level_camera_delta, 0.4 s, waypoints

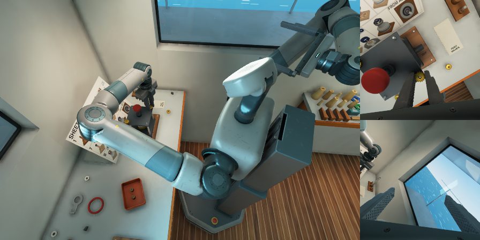R 344 377 607, -71 8 70, 48 -67 57, 128. L -174 792 639, 0 100 0, 49 0 87, 24. Base. Camera 1783, 0 82 57, 100 0 0

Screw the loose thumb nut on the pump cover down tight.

R499500500500500500500 L500500501500558500476 B500500500
